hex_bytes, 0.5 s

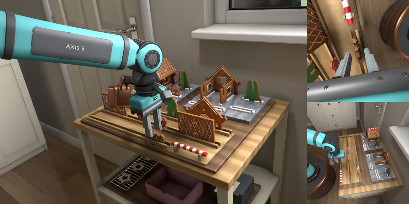R -53 417 699, 0 100 0, -64 0 -77, 32. Camera 482, -5 42 90, 99 13 0

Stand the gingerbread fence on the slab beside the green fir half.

800800889800800800B69
